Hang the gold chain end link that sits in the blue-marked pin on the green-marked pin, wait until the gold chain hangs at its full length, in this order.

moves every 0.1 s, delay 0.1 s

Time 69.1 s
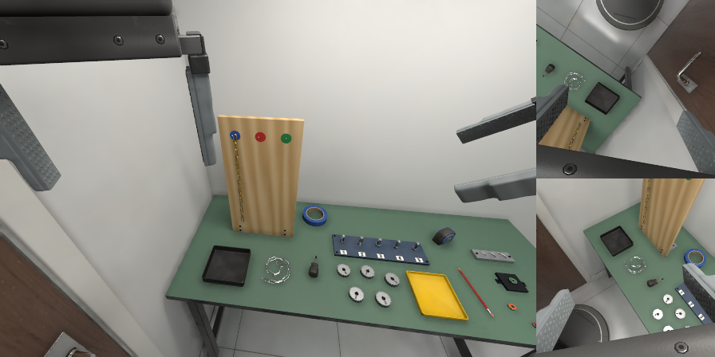C537 R559538309445569546551485585110e649524254 L472526288500600500404500472110e426463232

hold
B499500494
B496500480
B493500462
B490500448
R504499496 B488501441
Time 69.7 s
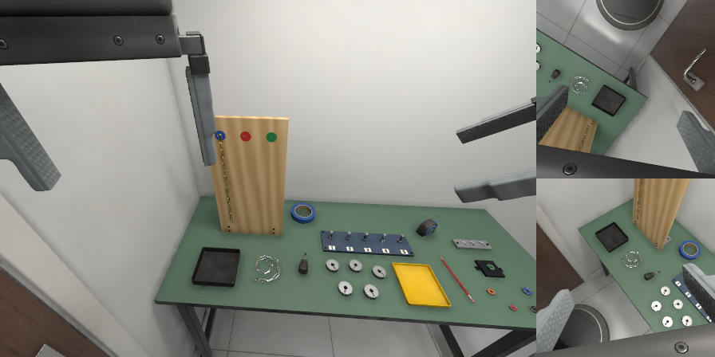C537 R559538309445570546551485585110e649524257 L472527288500600500404500472110e426463230

Re500500496 L503499498 B488501441
B490501447
B493500461
B496500480
R496501504
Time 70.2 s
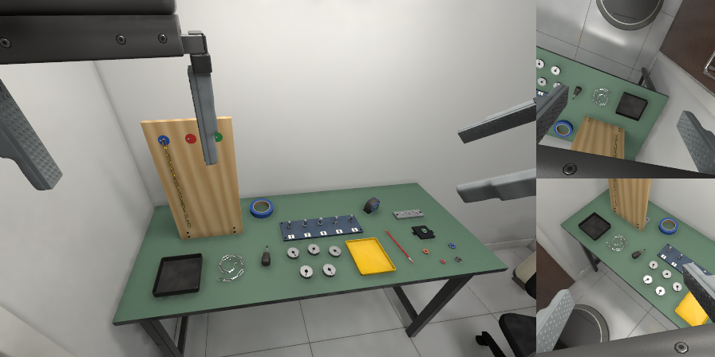C536 R560538309444569546551485585110e648524256 L472526288500600500404500472110e426463233

R497501503e500500504 L497501502
hold
hold
hold
L500499498
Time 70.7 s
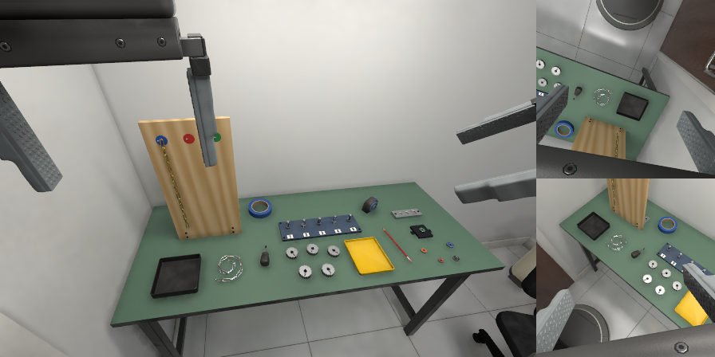C537 R560538309445569546551485585110e650524254 L472527288500600500404500472110e426463232

hold
hold
hold
hold
L500500500
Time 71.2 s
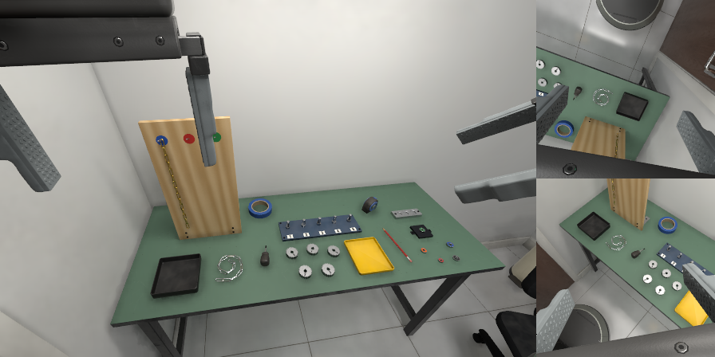C537 R560538309445569546551485585110e650524254 L472527288500600500404500472110e426463232

L500500503501497499500
L500501510502493499500
L499502518503489498500
L498504525504484496500
L498505530505479495500e494504514
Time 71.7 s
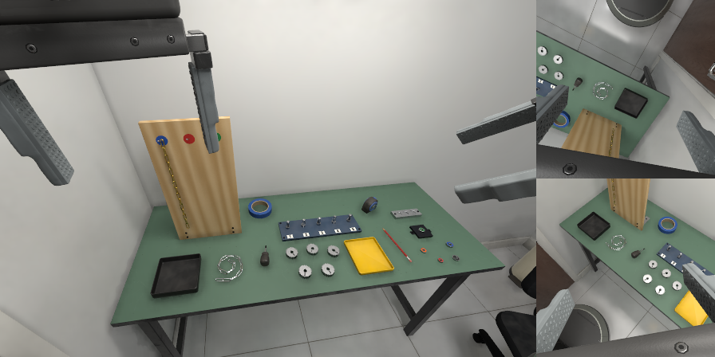C537 R560538309445569546551485585110e649524255 L472527294502600503408503460110e426464235

L497505536507475494500e495505515
L496505541507472493500e493507520
L494507546507468491500e491509523
L491509551508464489500e490511525
L489510554508462488500e489512526
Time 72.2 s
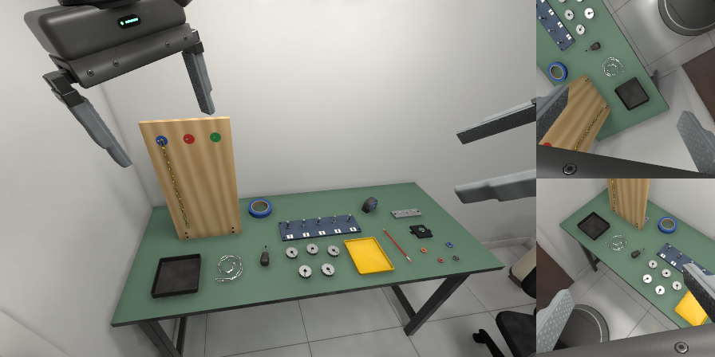C537 R560538309445569546551485585110e649524255 L470531316510598518443521421110e422467246

L486511557508459486500e489514528
L483513558508457485500e489516529
L480514557508457483500e489518528
L478515556508457482500e489519527
L475516554508457482500e490520527
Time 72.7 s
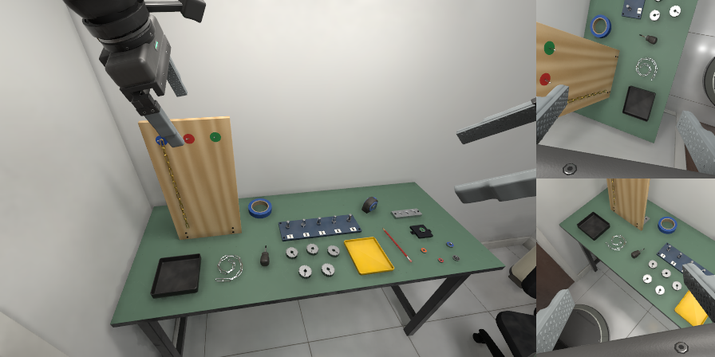C537 R560538309445569546551485585110e649524254 L462537343513591538514537408110e417475261

L473517551508458481500e490520526
L471519548508460481500e490520524
L471518543508463482500e492520522
L472518538508466483500e493520519
L473517533508469484500e493519517
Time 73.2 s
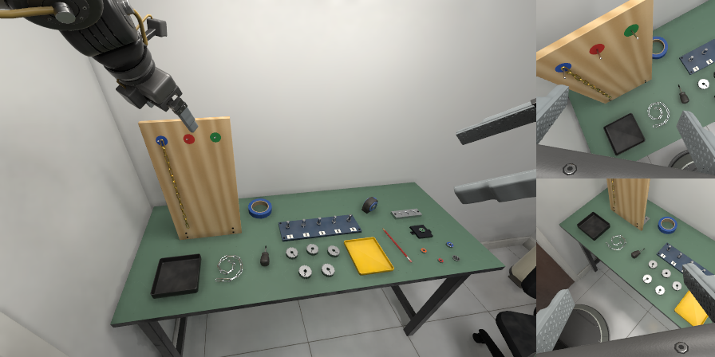C537 R560538309445569546551485585110e650524254 L447548372505580559587526458110e413487275

L475515528508473485500e493518515
L477513523507477487500e494515512
L480512518506480490500e496513510
L484509513506485492500e497510508
L489507509504489494500
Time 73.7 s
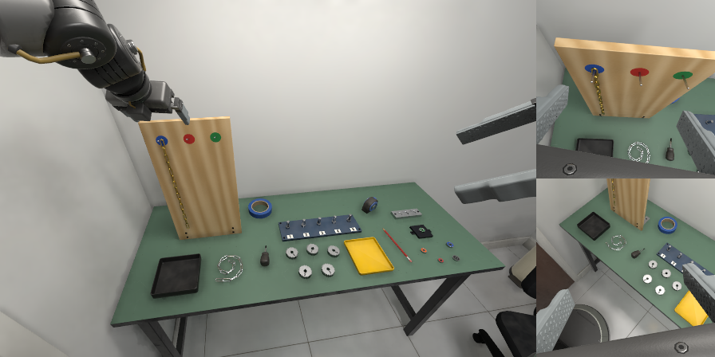C537 R560538309445569546551485585110e650524254 L434555386494573568600505503110e410496283

L494504505502494497500
L498501502501498499500
hold
hold
L495510498500500500460
L489521498500499500460
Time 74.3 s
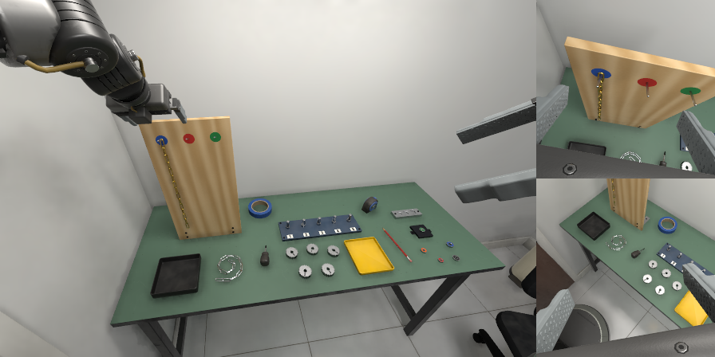C537 R560538309445569546551485585110e649524254 L432557388492571570599500511110e409498284

L483532500499499500460
L480537504498499499460
L483538512497499499460
L485535520497499500464e498532520
L491527524498499500500
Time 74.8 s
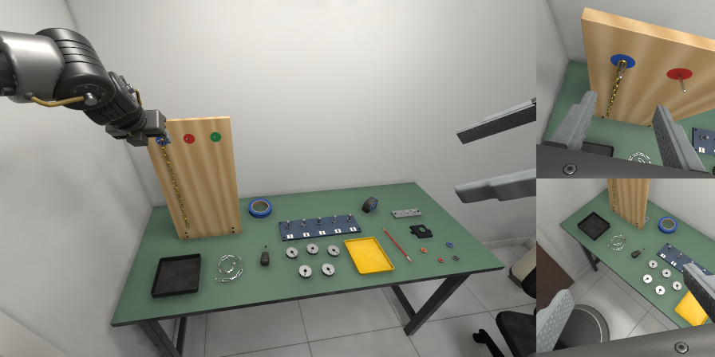C537 R560538309445569546551485585110e650524254 L424573390492573568599500513050e403507289

L494518523
L497510518
L498505512
L499502506
hold
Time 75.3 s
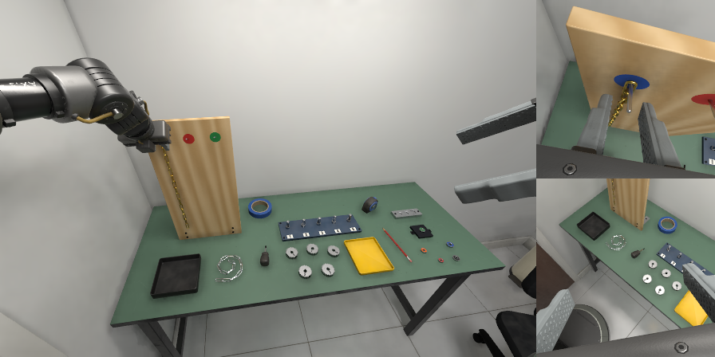C537 R560538309445569546551485585110e649524254 L420583400491574566599500513028e407519296

L500500500
hold
hold
L500501502
L499503503
L499504504
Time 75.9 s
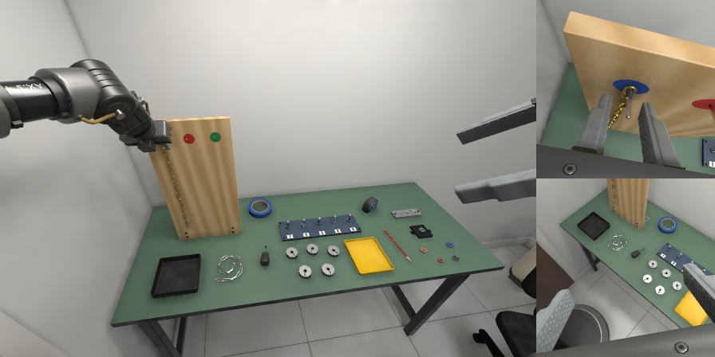C537 R560538309445569546551485585110e649524254 L420583402491574567599500514028e408519297

L499503505
L500502505
L500502505
L499502505
L500500500
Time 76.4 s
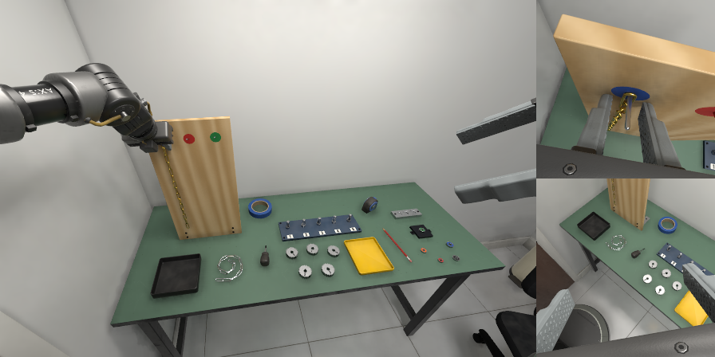C537 R560538309445569546551485585110e649524255 L420585404491574566599500513028e409522299

hold
hold
hold
hold
hold
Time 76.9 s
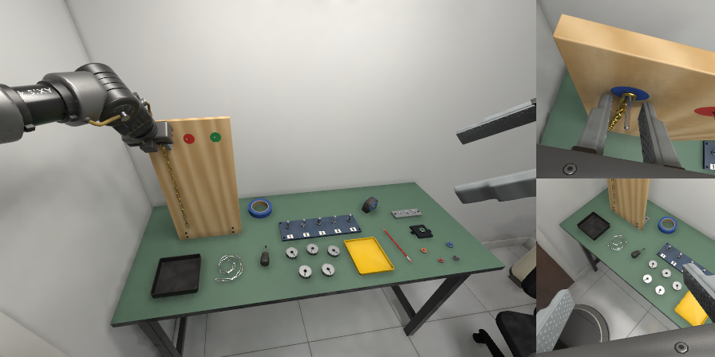C537 R560538309445569546551485585110e649524254 L420585404491574567599500514028e409522298

L499500500500500500472
hold
hold
hold
hold
hold
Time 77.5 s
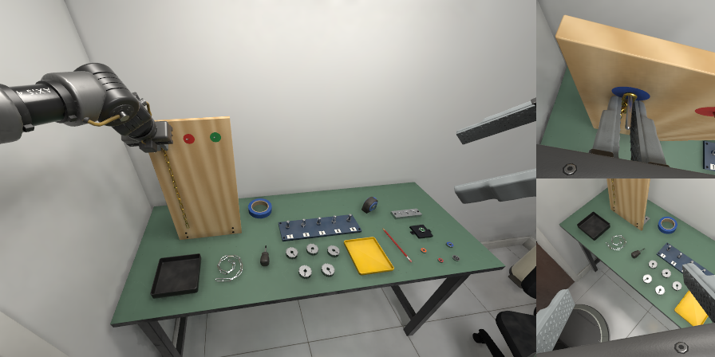C537 R560538309445569546551485585110e649524254 L420584404491574567599500513010e409522298

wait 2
L500496498
L501493495499500500500
L501491492
L501491490
L501492489
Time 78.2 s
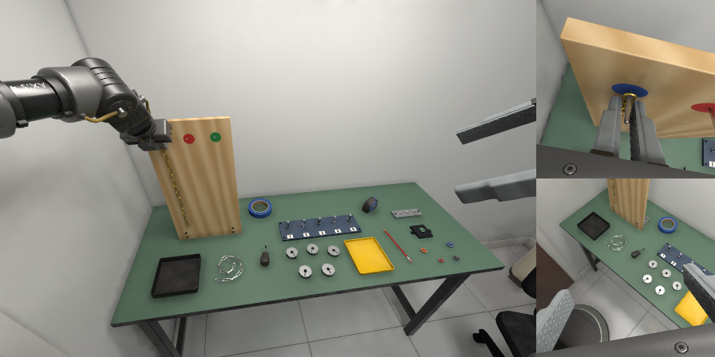C537 R560538309445569546551485585110e649524254 L420582402491575566599500514010e408519297

L502494488
L501494487
L503493486
L508492486
L516493487
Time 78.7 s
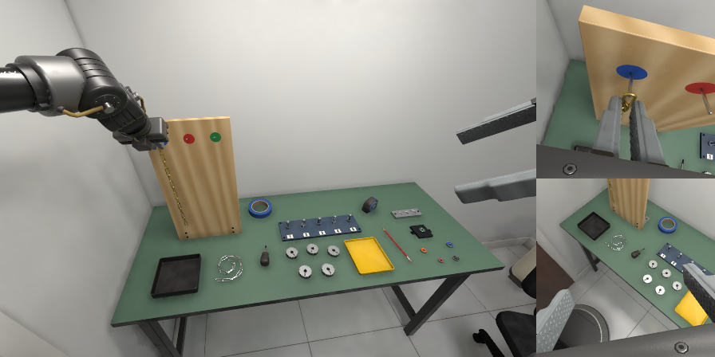C537 R560538309444569546551485585110e649524254 L422579395491574566599500513010e404514293

L528495492
L540496499
L545499504
L547501507
L547501508
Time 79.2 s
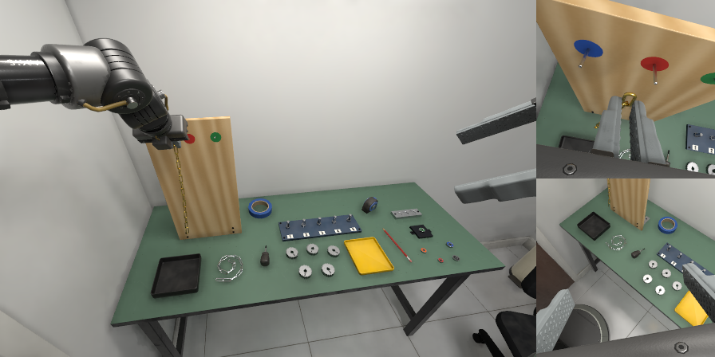C537 R560538309445569546551485585110e649524254 L438576392491575566599500513010e413511295

L543501509e541505509
L536502509e538507508
L527503510e530509506
L516504511
L507504511
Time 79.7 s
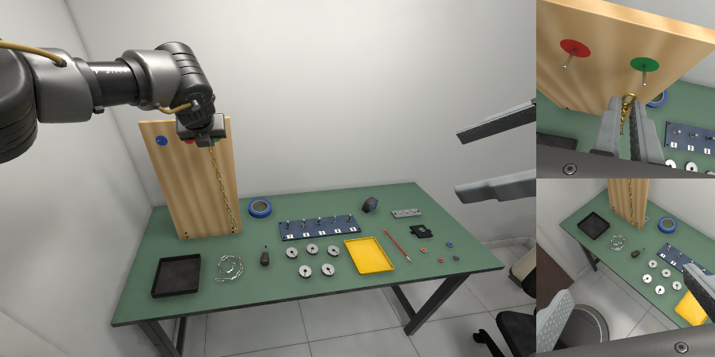C537 R560538309445569546551485585110e649524254 L459577397491575566599500514010e433515300

L502502506
L499501502
hold
L500499499
hold
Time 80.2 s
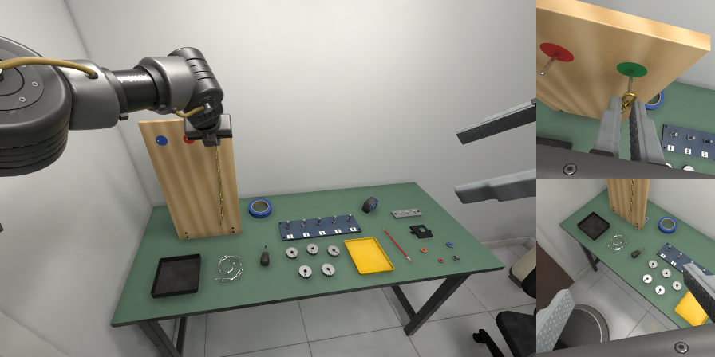C537 R560538309445569546551485585110e649524254 L461579400491575566599500514010e437518301

hold
hold
hold
hold
hold
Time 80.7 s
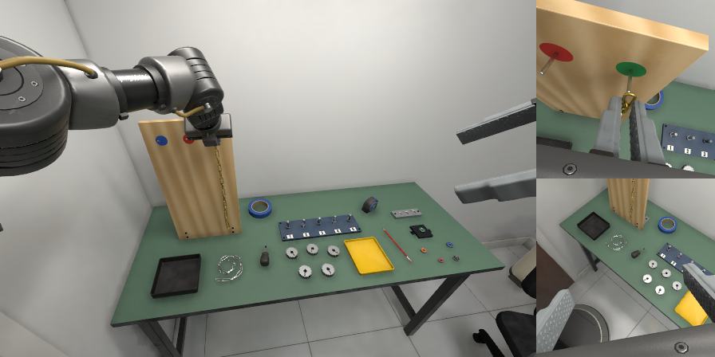C537 R560538309445569546551485585110e649524254 L461579400491575566599500514010e437518301

hold
hold
hold
hold
hold
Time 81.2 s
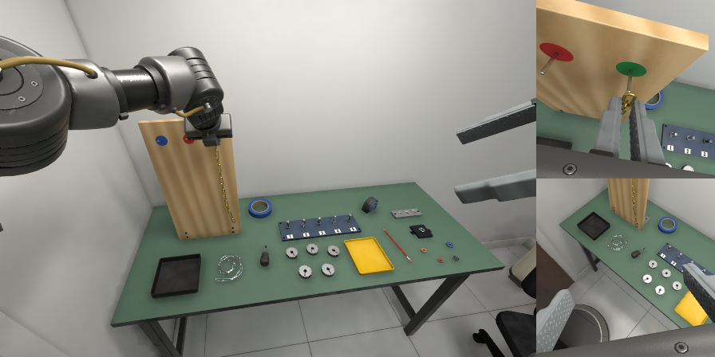C537 R560538309444569546551485585110e649524254 L461579400491575566599500513010e437518301

L499501502
L499502504501500500500
L499503505
L499502507
L499503508
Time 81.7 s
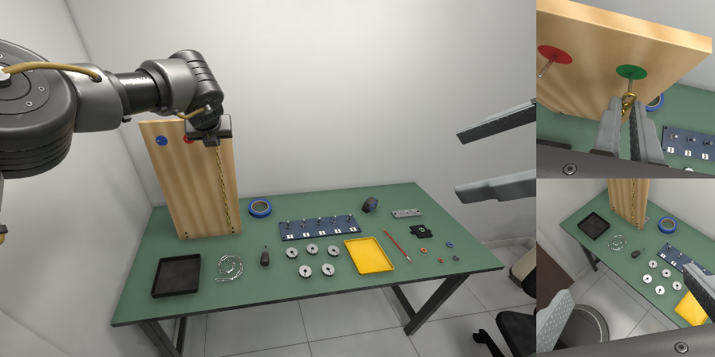C537 R560538309445569546551485585110e649524254 L461579402491574566599500514010e438519301

L499504509
L498505509
L498506509
L499506508
L499505506e504513504
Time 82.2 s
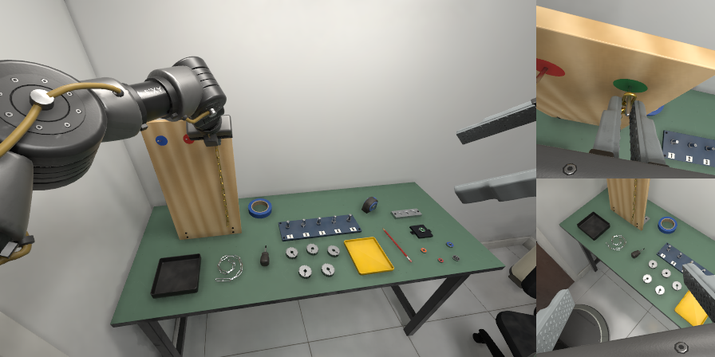C537 R560538309445569546551485585110e649524254 L460582407491574566599500513010e442525303

L499504503
L499504501
hold
hold
hold
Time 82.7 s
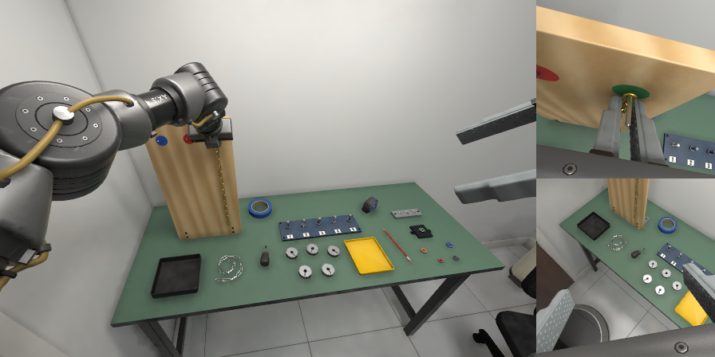C537 R560538309445569546551485585110e649524254 L460584408491574567599500514010e443529304

hold
hold
hold
hold
hold
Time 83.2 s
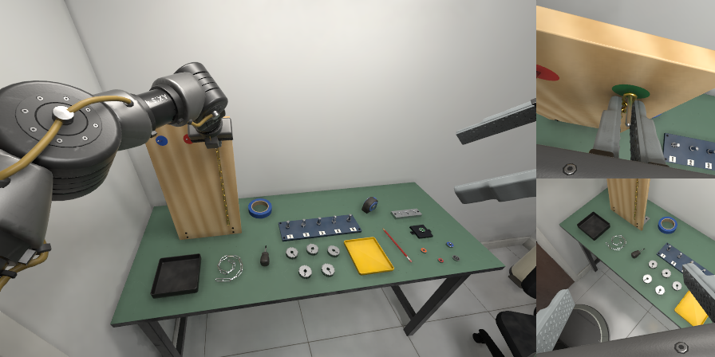C537 R560538309445569546551485585110e649524254 L460584408491574567599500514010e443529304

hold
hold
L500500500500500500520
hold
hold
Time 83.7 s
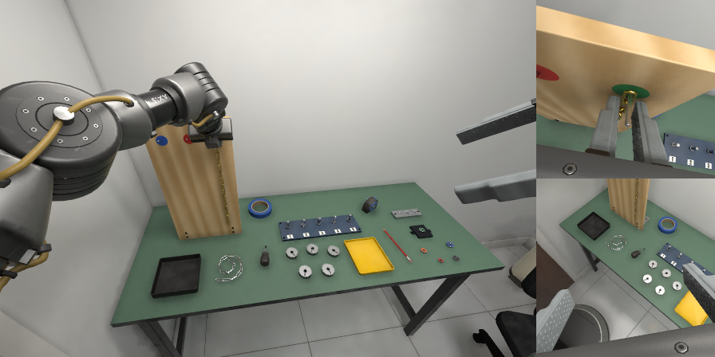C537 R560538309445569546551485585110e649524254 L460584408491574567599500514021e443529304

hold
L500497495
L501491486
L502480478500500499540
L503468471
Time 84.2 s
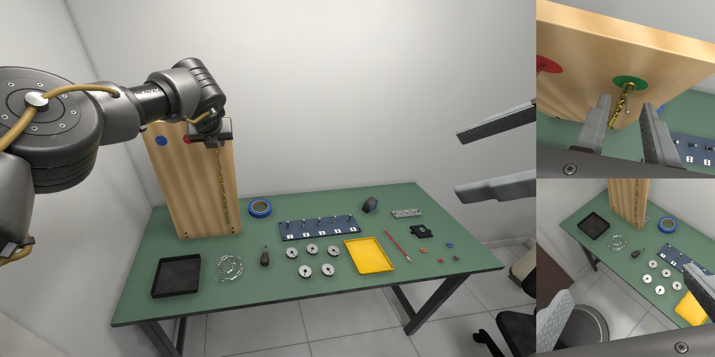C537 R560538309444569546551485585110e649524254 L460582404491574567599500514030e440526303

L504460469
L504456470
L504455474
L503454477499500500500
L502459480
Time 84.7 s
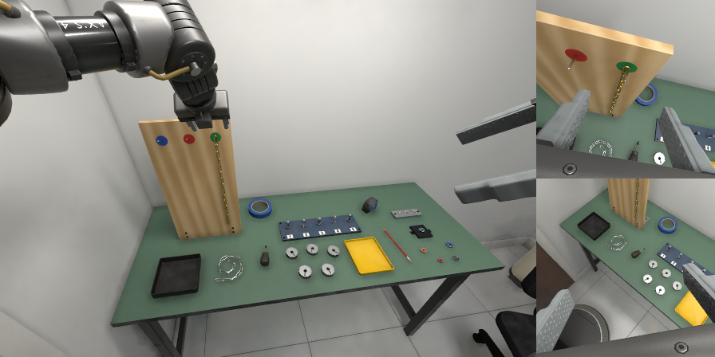C537 R560538309444569546551485585110e649524255 L462559390492574567599499513070e432507295

L502467484
L501478490
L500490496
hold
hold
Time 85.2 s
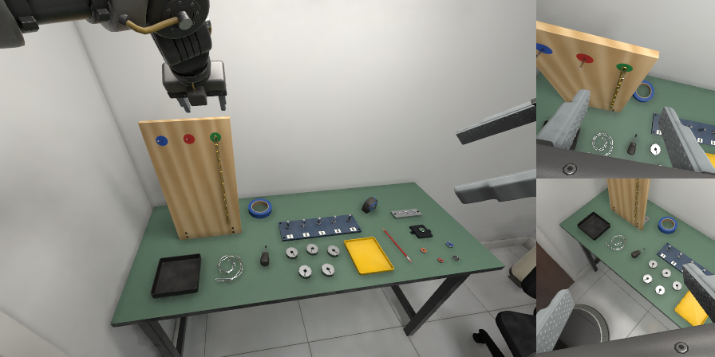C537 R560538309444569546551485585110e649524255 L463547384492574567599499513070e432498289

hold
hold
hold
hold
hold
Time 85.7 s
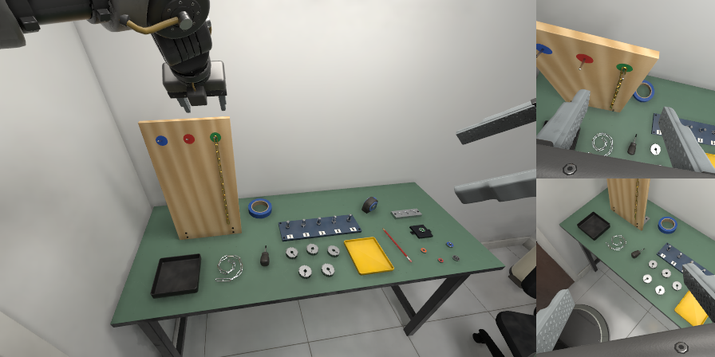C537 R560538309445569546551485585110e649524254 L463547384491574566599499513070e432498289

hold
hold
hold
hold
hold
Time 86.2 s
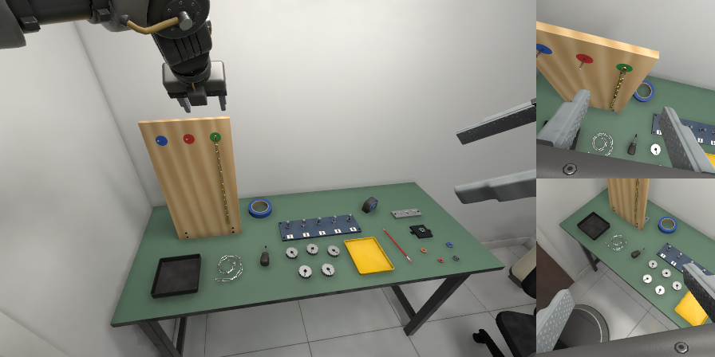C537 R560538309445569546551485585110e649524254 L463547384491574566599499513070e432498289

hold
hold
hold
hold
hold
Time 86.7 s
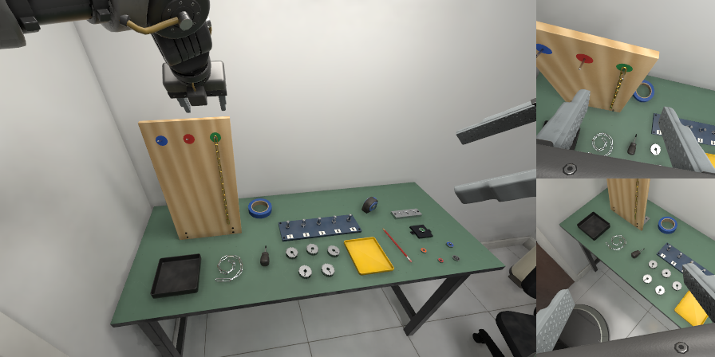C537 R560538309445569546551485585110e649524254 L463547384491574566599499513070e432498289

hold
hold
hold
hold
hold
